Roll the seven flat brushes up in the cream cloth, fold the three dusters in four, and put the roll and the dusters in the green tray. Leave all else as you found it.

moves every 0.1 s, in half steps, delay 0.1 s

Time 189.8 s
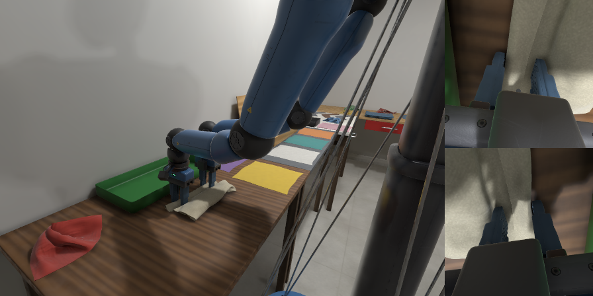C518 R487610460501600499416501554032e562530443 L465610428500600500584500446034e515531370

R500508500501500502496 L500504500500500500493
hold
L498506501
R501506502 L498506501500500500504
L500504500500500500490
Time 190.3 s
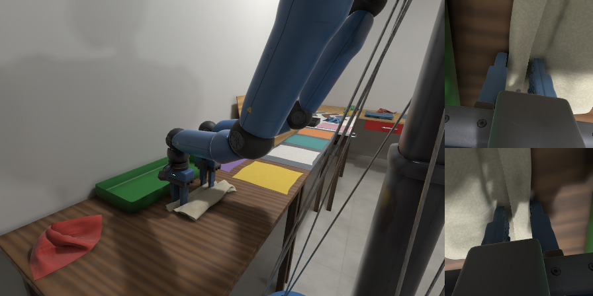C518 R487610460500600500416500554028e562530443 L465610428500600500584500446027e515531370

hold
R500508500500500500493 L497504500501500502495
hold
L500506500500500500504
R501506502500500500504
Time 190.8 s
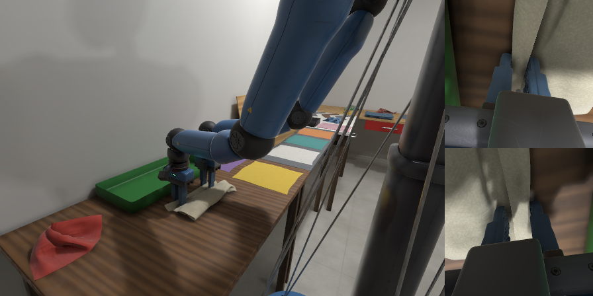C518 R487610460500600500416501554027e562530443 L465610428500600500584500446022e515531370

L500504500
R498508501
R498508501501500502493 L500506500500500500493
hold
R501506502
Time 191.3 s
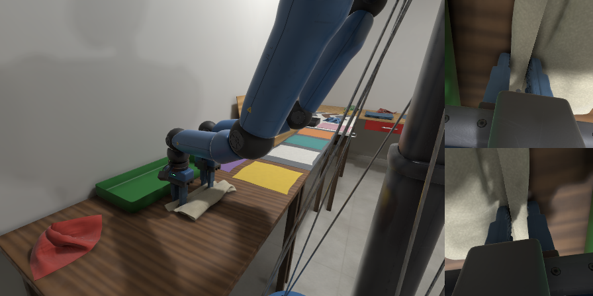C518 R487610460500600500416500554023e562530443 L465610428500600500584500446023e515531370

R501506502500500500504 L500506500500500500504
hold
R498508501
R498508501500500500495 L500504500500500500493
hold
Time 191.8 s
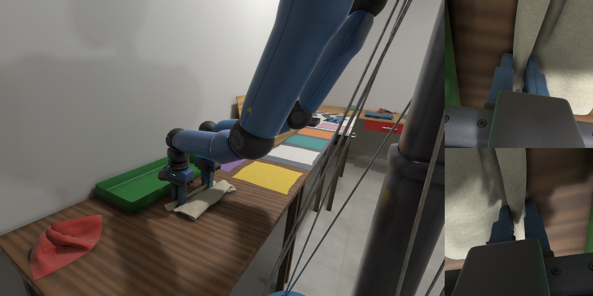C518 R487610460501600500416501554017e562530443 L465610428500600500584500446017e515531370

R500506500501500502494 L500506500
hold
hold
hold
R501508502500500500496 L499506498500500500497
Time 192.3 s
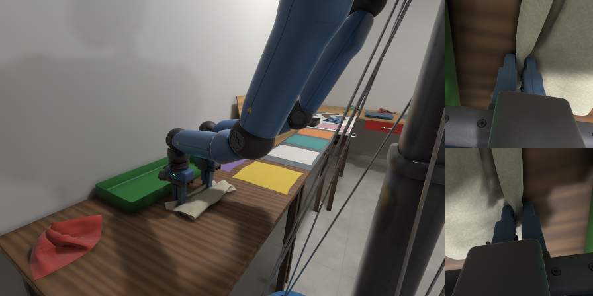C518 R487610460500600500416500554012e562530443 L465610428500600500584500446011e515531370

hold
R500508500500500500496
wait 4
R503510500
hold
R503508500
L500508500
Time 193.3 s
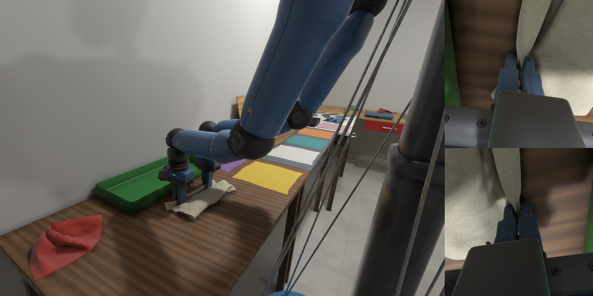C518 R487610460499600500416499554007e562530443 L465610428500600500584500446008e515531370

hold
L499506498
R502510499499500498500
hold
hold
R503508500
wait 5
R503510500
hold
hold
R503508500 L500508500
hold
L499506498
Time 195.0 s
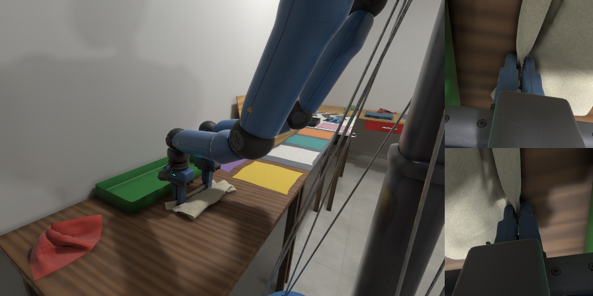C518 R487610460500600500416500554007e562530443 L465610428500600500584500446008e515531370

hold
R503510500
hold
R503508500
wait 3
R503510500
hold
L500508500
R503508500
hold
L499506498
hold
R503510500
hold
R503508500
hold
L500506500
hold
R503510500
hold
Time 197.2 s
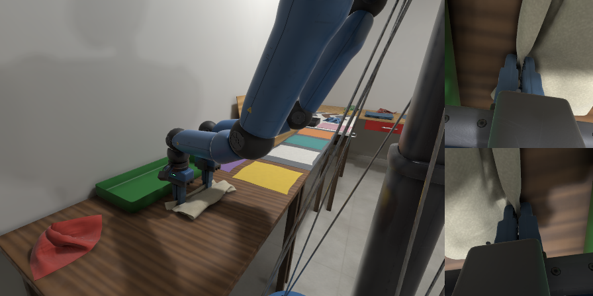C518 R487610460500600500416500554007e562530443 L465610428500600500584500446008e515531370

hold
R503508500
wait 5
R503510500
hold
hold
R503504500 L502502499
R504498499 L502496499
R506488498 L503486498500498500500
R506476495500500500495 L508476494
R508468494 L510468493498500501495
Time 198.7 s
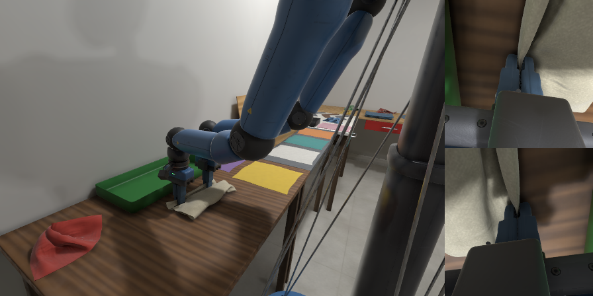C518 R488609460500600500416500554005e564531443 L465608428500600500584500446006e517532368

R511466494 L510464493
R511466494 L510466493500500500500
R510466493 L510468493
R510468493 L512468493
R512468493 L514468492
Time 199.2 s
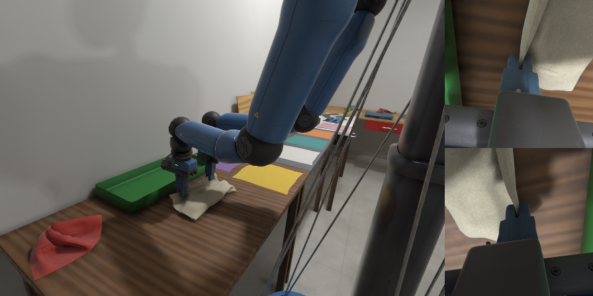C518 R490599458500600500416500554003e569533442 L468599426500600500584500446003e520533365

R516466491 L514466489
R519464488 L517464490
R519464488 L519466488
R520468487 L520468487
R522472486 L521472484
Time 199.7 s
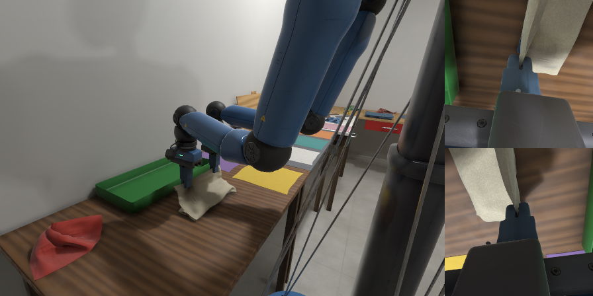C518 R495589455500600500416500554003e574534440 L472589423500600500584500446003e524535361

R522476486 L519476486
R522480486 L522480486
R522482486 L524482485
R524486485 L524484485
R525486484 L525486484
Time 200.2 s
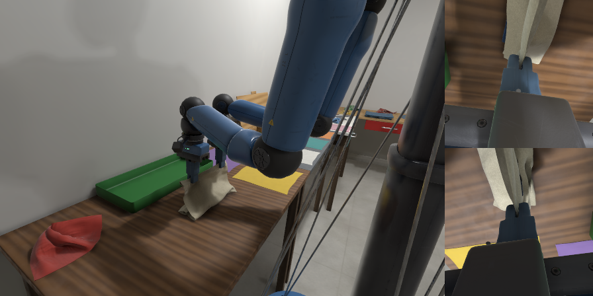C518 R500584452500600500416500554003e579535439 L478584419500600500584500446003e527536357

R527488482 L527488482
R528490481 L528490481
R528492481 L527492482
R528496481 L528496481
R528502481 L528500481
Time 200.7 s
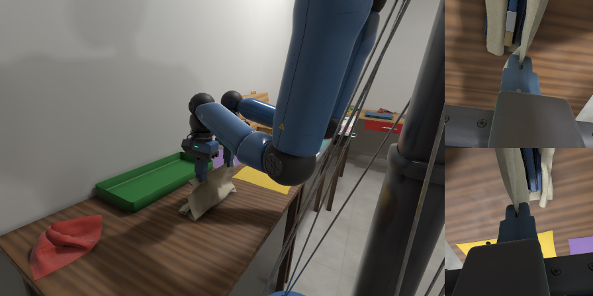C518 R508581446500600500416500554003e587536437 L486580414500600500584500446003e533537350

R528506481 L530506480
R533510480 L530512480
R533514480 L532516479
R532520479 L532518479
R530522480 L532520479
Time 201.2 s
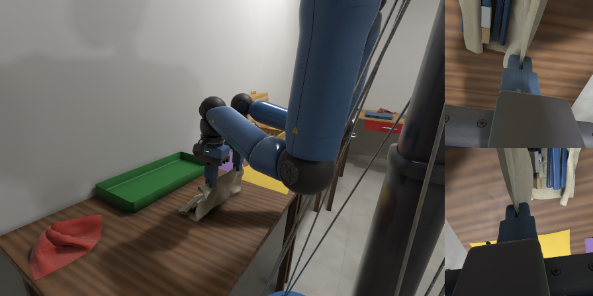C518 R517583441500600500416500554003e597537436 L494583408500600500584500446003e539537342

R528520481 L528522481
R527520482 L525522484
R526522485 L525522484
R522522486 L524522485
R522524486 L522524486
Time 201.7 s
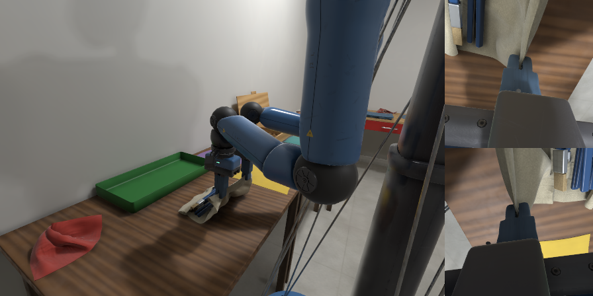C518 R524589436500600500416500554003e603536436 L501589404500600500584500446003e542536336

R520524487 L520524487
R520526487 L519524488
R519524488 L516524488
R516524491 L514524489
R511522492 L513522490
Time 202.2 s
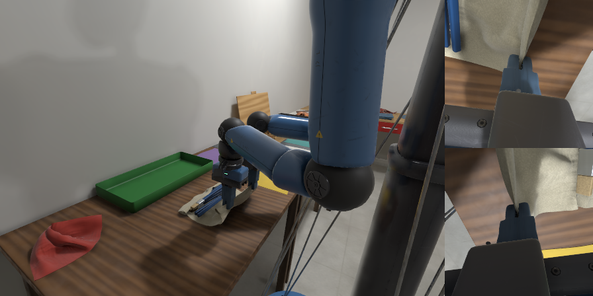C518 R529596433500600500416500554003e609536437 L507595400500600500584500446003e545535330

R510520493 L510520493
R508520494 L508522494
R508522497 L508522494
R506522495 L506520495
R506520495 L505518496
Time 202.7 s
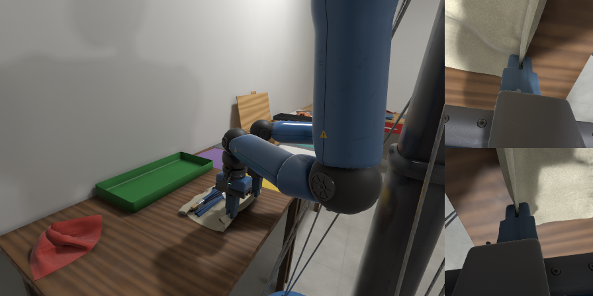C518 R532602431500600500416500554003e611535437 L509602398500600500584500446003e545534327

R505516496 L503516498
R504512499 L503512498
R503508500 L503508498
hold
R500500500 L500500500
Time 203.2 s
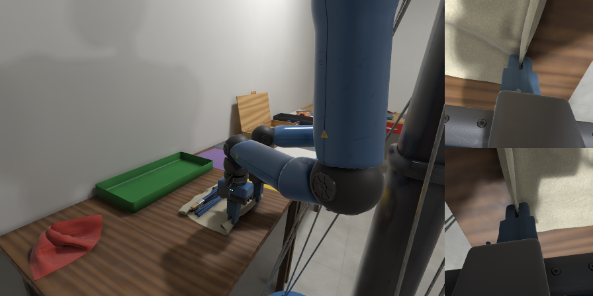C518 R533606430500600500416500554003e612535438 L511606397500600500584500446003e546534327

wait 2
R502504499 L500504500
R502508499 L502510499
R502510499 L502512499
R502508499 L502510499500500500510
R502504499
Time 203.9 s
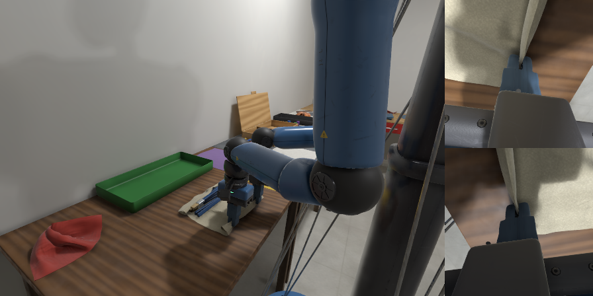C518 R533608430500600500416500554003e611535438 L511608397500600500584500446003e545534327

hold
L502500499
R500500500
L500500500
hold
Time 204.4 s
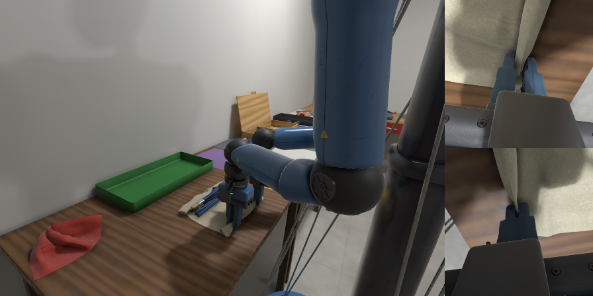C518 R534608430500600500416500554003e612535438 L511608397500600500584500446013e545534327

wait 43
L500500500500500500509
hold
hold
hold
hold
hold
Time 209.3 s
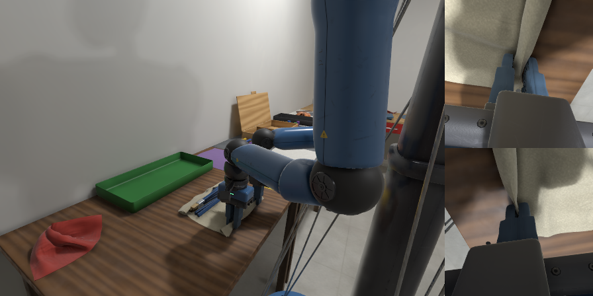C518 R533608430500600500416500554003e612535438 L511608397500600500584500446022e545534327

L500498500
L500492500
L498484501500500500504
L497476502
L497470502
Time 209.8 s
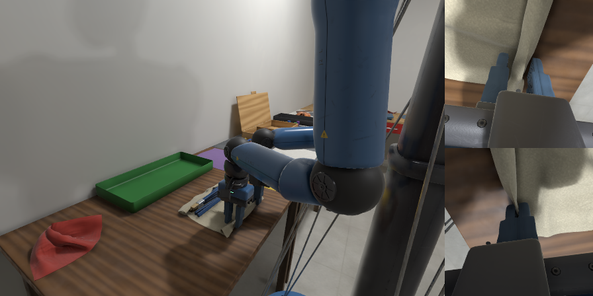C518 R533608430500600500416500554003e612535438 L511606397500600500584500446026e546534327

L494466502
L492466503500500500504
L494472505
L492482506500500500503
L484492509
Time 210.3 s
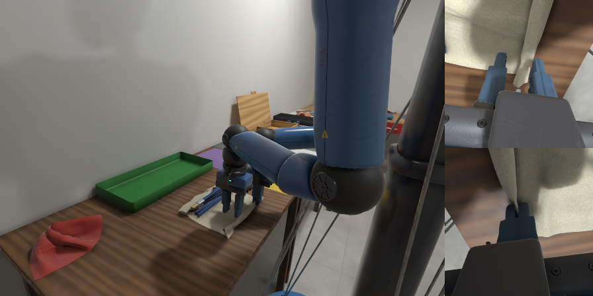C518 R533608430500600500416500554003e612535438 L509598398500600500584500446030e546534327

L475496516500500500503
L462500523
L450500530500500500503
L442500536
L435500541500500500503
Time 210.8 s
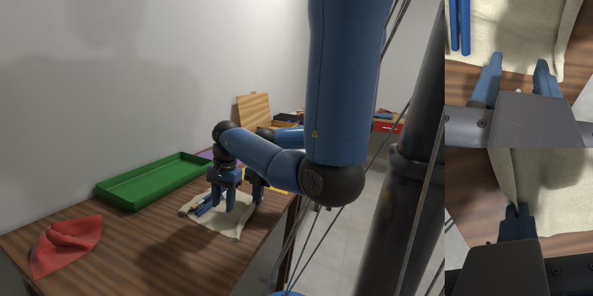C518 R534608430500600500416500554003e612535438 L501597403500600500584500446039e543536335

L429498543
L428498544
L432500543
L435500541500500500505
L443498535
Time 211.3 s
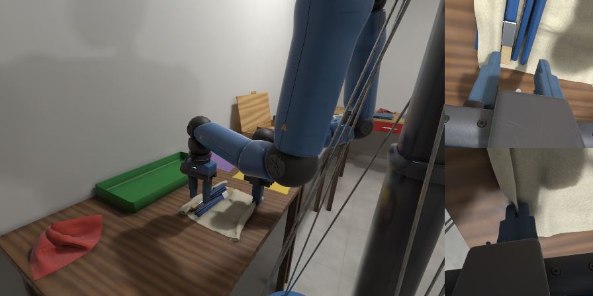C518 R533608430500600500416500554003e612535438 L482597415500600500584500446042e531536352

L452498529500500503503
L466498521
L478498514
hold
L498500501
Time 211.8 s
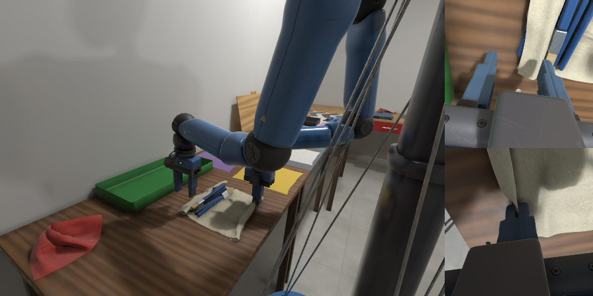C518 R533608430500600500416500554003e612535438 L470597423500600500584500446050e522534362

hold
hold
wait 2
R502500499503500500510 L500500500500492500497
R502500499503500500519 L500500500500482500493
R502500499 L500502500500478500500
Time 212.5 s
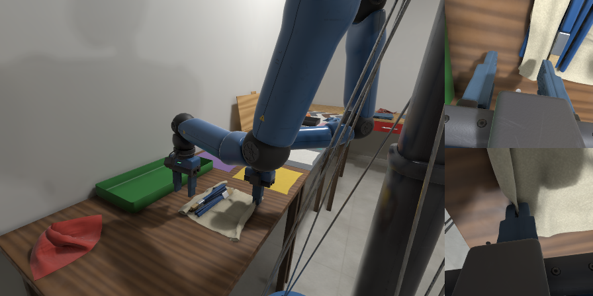C518 R534608429500600501416500554003e612535438 L470597423500600500586500450047e522534362

R503498500500498500521 L500502500502476499496
R503494500 L498502501502474499500
R502486499 L499504498500472500497
R500478500 L499504498500470500500
R501472502500500500504 L500504500500468500496
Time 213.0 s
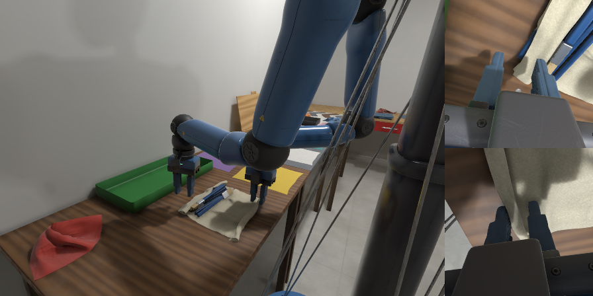C518 R534605429500600501415499553024e613535438 L470598423500600500597500476036e522534362

R501468502 L498504501500466500500
R501468502 L500506500500466500496
R500476503 L500506500500464500500
R501484504 L500506500500464500496
R494492509 L497506500500464500500
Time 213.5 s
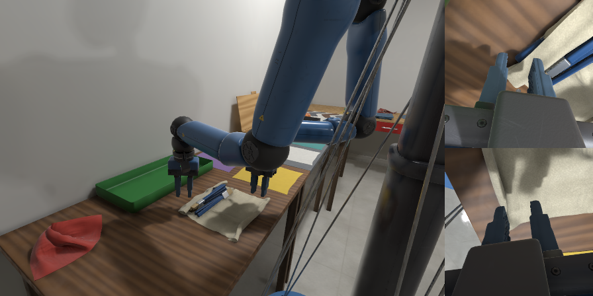C518 R534599430500600501415499553028e614535438 L470600423500600500600500506024e522534362

R488498517500500500493 L497506500500464500497
R476500528 L498506501500464500500
R466500538500500500488 L500508500500464500496
R457500547 L499508498500466500500
R453500550500500500496 L497506500500466500496
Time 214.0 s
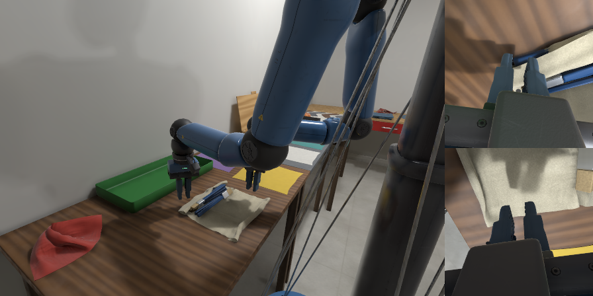C518 R527598439500600500415500553016e607536436 L469602423500600500591500542017e521534363

R449498553 L498504501500466500500
R449498553500500500497 L500504500500468500497
R454498549 L500504500500470500500
R461500541 L500504500500470500500
R470500533 L500504500500472500500
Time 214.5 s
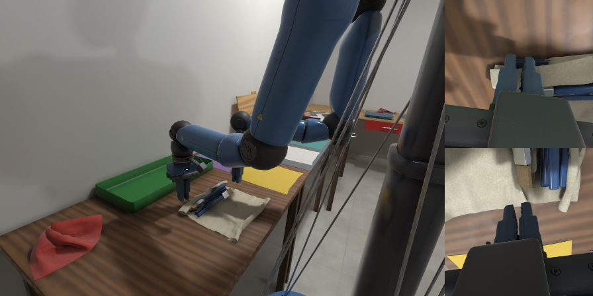C518 R515598451500600500415500553008e595537436 L469603423500600500575500566009e521534363

R477500522 L500502500500476500497
R485506514 L500500500500478500500
R490514507503502500503 L500500500501482502500
R495524504503500500503 L500500500501490502500
R497530502500500500503
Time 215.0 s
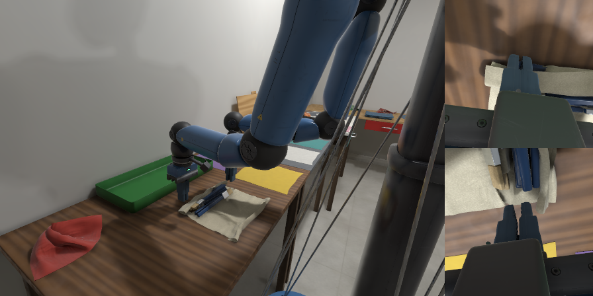C518 R510602456500600501416500554011e588536438 L469604423499600500560500580003e521534363

R497530502500500500496
R498526501
R500520500
R500514500
R500510500
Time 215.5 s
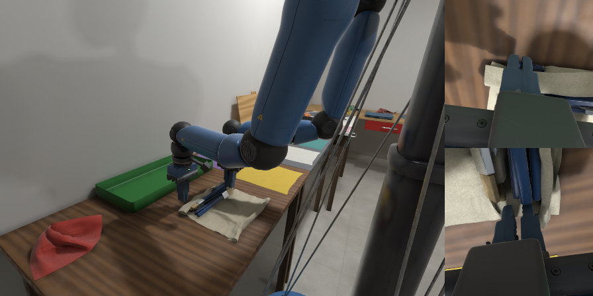C518 R510608457500600501416500554003e586536438 L469604423499600500560500580003e521534363

R500510500
R500510500
R500508500
hold
R502502499500500500497
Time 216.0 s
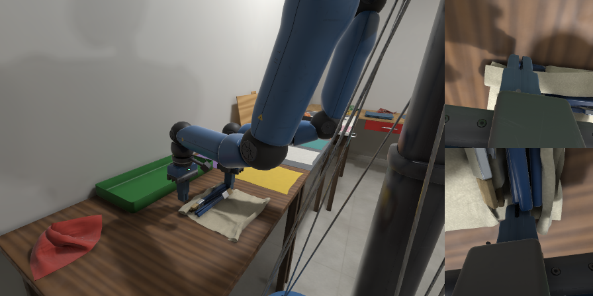C518 R510610457500600501416500554003e586536438 L469603423499600500560500580003e521534363

hold
hold
R500504500500500500509
hold
hold
hold
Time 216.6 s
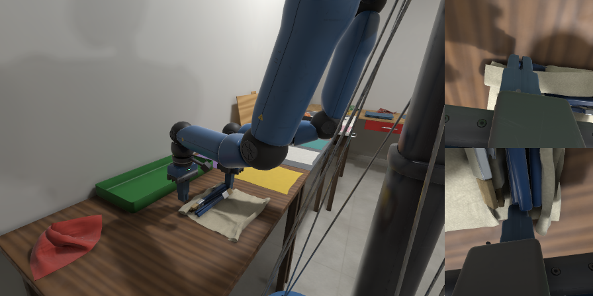C518 R510610457500600501416499554000e586536438 L469603423499600501560500580003e521534363

hold
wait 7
L500502500
L500508500499500498500
L500510500
L500510500
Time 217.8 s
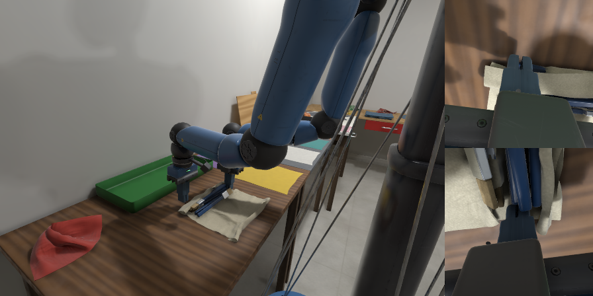C518 R509610457500600501416499554002e586536438 L469605423500600500560500580003e521534364

L500512500
L500510500
L500508500
L500508500500500500497
L500508500
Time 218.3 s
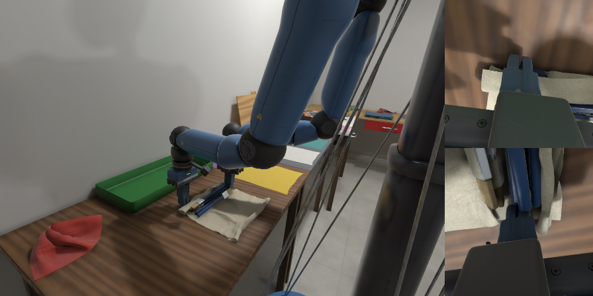C518 R509610457500600501416499554002e586536438 L469607423500600500560500580003e520533364

L500506500
L500508500499500498509
L500510500
R498500501 L500500500500500500500
L500498500
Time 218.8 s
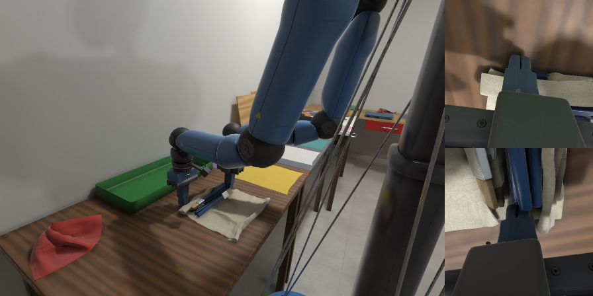C518 R509610457500600501416499554002e586536438 L469608423501600500560500580002e520533364

R500500500
hold
hold
hold
hold
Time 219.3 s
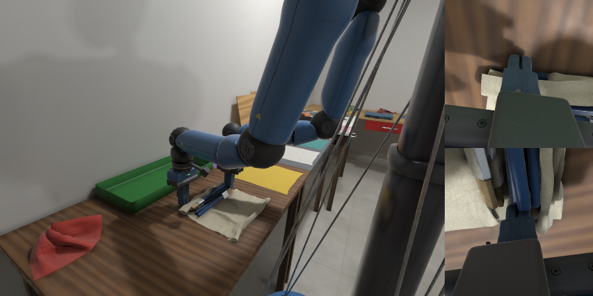C518 R509610457500600501416499554002e586536438 L469608423501600500560500580002e520533364

hold
hold
L500502500
hold
hold
hold
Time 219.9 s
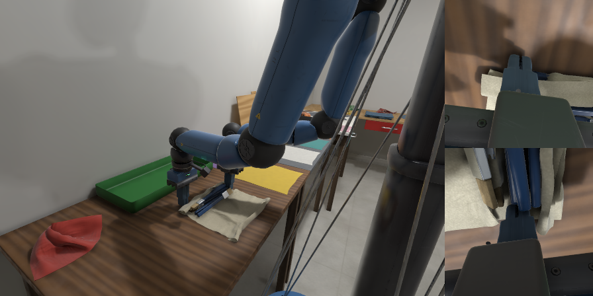C518 R509610457500600501416499554002e586536438 L469608423501600500560500580002e520533364

L497500500
L496500501
L494500505
L492500506
L492500506
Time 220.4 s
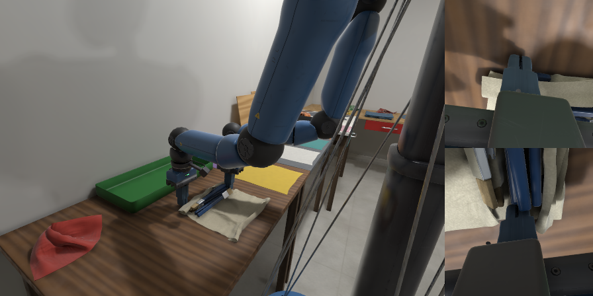C518 R509610457500600501416499554002e586536438 L468608423501600500560500580002e519533365

L489500506
L489500506
L490500507
L490500507
L489500506
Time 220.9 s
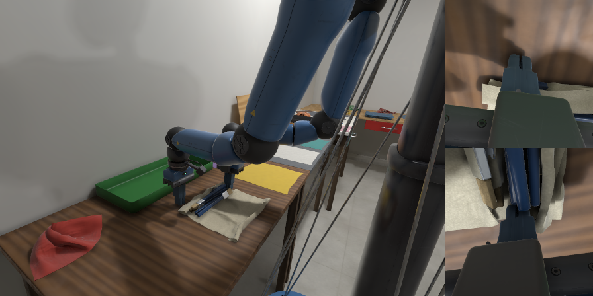C518 R509610457500600501416499554002e586536438 L465608425501600500560500580002e516532368

L489498506
L492498506
L494500505
hold
L498500501
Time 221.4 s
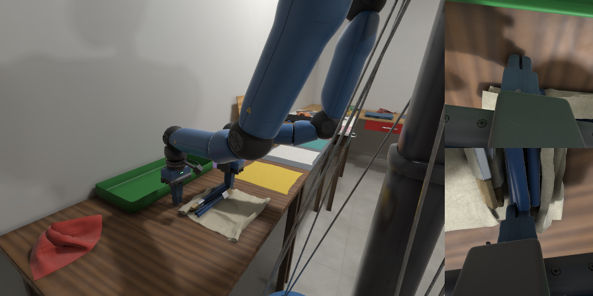C518 R509610457500600501416499554002e586536438 L462608427501600500560500580002e515531370

hold
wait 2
L502498499
L505498496
L510498493
L511498492
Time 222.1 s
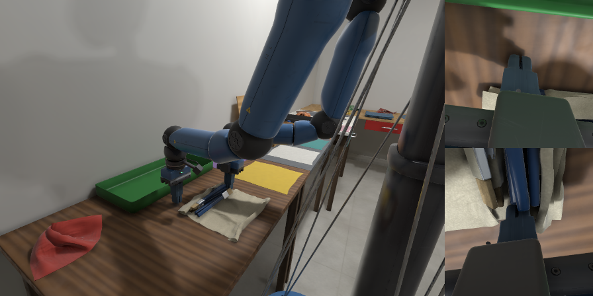C518 R509610457500600501416499554002e586536438 L463608426500600500560500580002e515531369

L512498493
L512498493
L514500492
L516500491
L514500492
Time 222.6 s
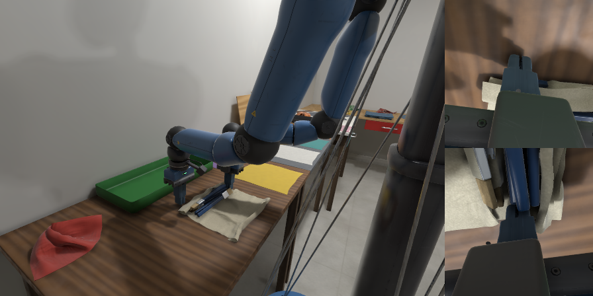C518 R509610457500600501416499554002e586536438 L466608424501600500560500580002e518532366

L511500492
L510500493
L508500497
hold
L500502500
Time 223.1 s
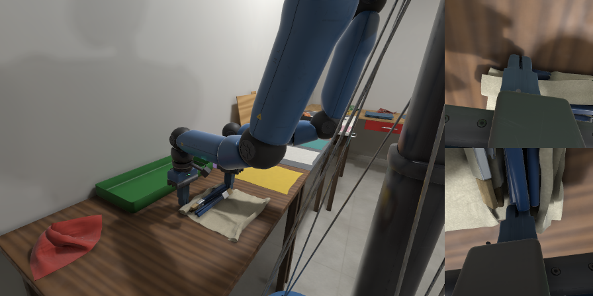C518 R509610457500600501416499554002e586536438 L469608423500600500560500580002e521533364

L500504500
L500504500
L500506500
L499508498
hold
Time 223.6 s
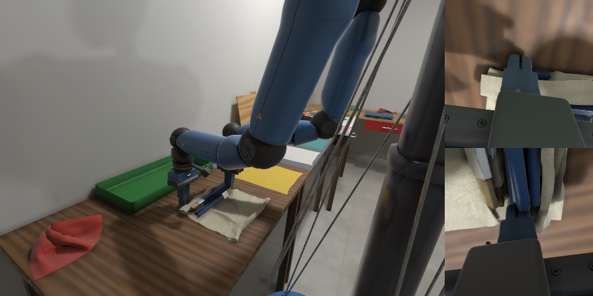C518 R509610457500600501416499554002e586536438 L469608423501600500560500580002e520533364

hold
hold
hold
L500508500500500503500
hold
